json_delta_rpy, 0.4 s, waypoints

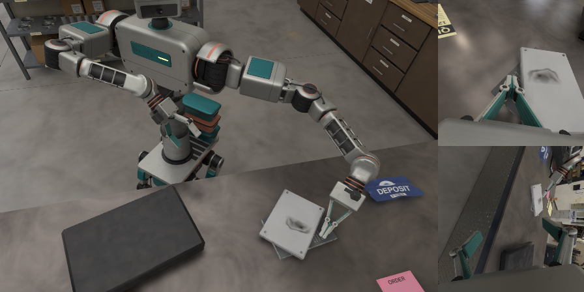R 322 322 139, 4 77 -64, 3 64 77, 144. L 348 896 31, 72 -10 -68, -14 -99 0, 0. Camera 934 797 947, -59 -33 -73, -51 86 3

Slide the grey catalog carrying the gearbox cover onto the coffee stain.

{"right": {"position": {"x": 1.8, "y": 4.2, "z": -2.2}, "rotation": {"roll": -0.2, "pitch": 0.1, "yaw": 0.0}}, "left": {"position": {"x": -4.1, "y": 5.7, "z": -3.5}, "rotation": {"roll": 0.5, "pitch": 1.8, "yaw": 0.6}}}
